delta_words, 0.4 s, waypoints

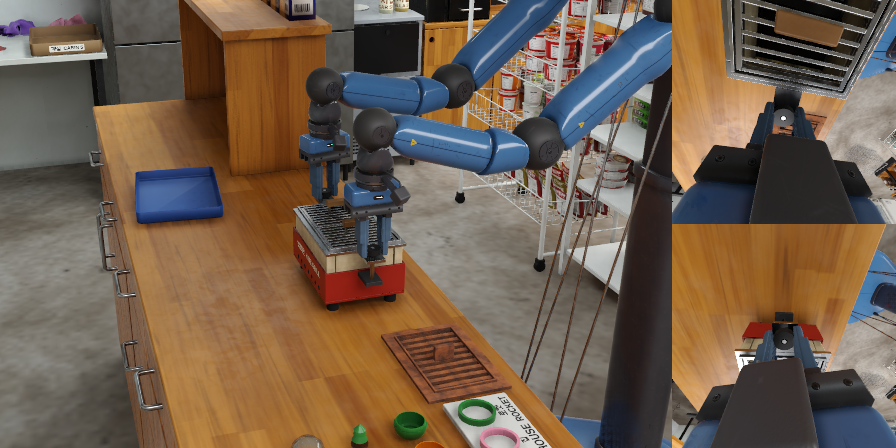R -23 696 1760, 0 100 0, 86 0 51, 27. L 66 696 1479, 0 100 0, 95 0 31, 29. Base. Camera 839, 0 40 92, 100 0 0

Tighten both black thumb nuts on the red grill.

R right 0 cw 55 close 27 L cw 55 close 28 B500500500
